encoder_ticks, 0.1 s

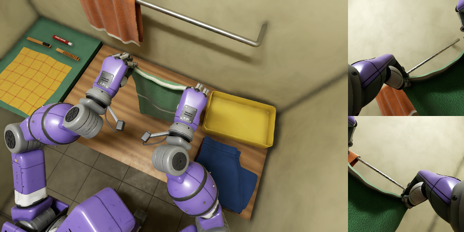R joints 153 35 -68 88 42 -72 52, 668 -135 488, 77 1 -63, 63 0 77, 0, tips 15 41 124, 22 49 125, 4 48 126, -12 47 122. L joints 155 26 -71 85 38 -76 57, 666 69 490, 78 1 -63, -63 0 -78, 0, tips 15 -38 125, 22 -50 126, 5 -51 126, -12 -47 122. Torso joints 257. Base. Camera 399 -158 987, 32 9 -94, 40 -92 5
3787,2445,1274,3055,2522,1232,2635,0,15,41,124,22,49,125,4,48,126,-12,47,122,3810,2339,1244,3020,2477,1183,2699,0,15,-38,125,22,-50,126,5,-51,126,-12,-47,122,257,0,0,2048

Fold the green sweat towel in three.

3803,2421,1279,3000,2540,1238,2600,0,21,77,103,18,26,113,5,36,119,-12,47,122,3820,2317,1258,2966,2491,1192,2664,0,21,-80,103,18,-25,113,5,-37,119,-12,-47,122,256,0,0,2048
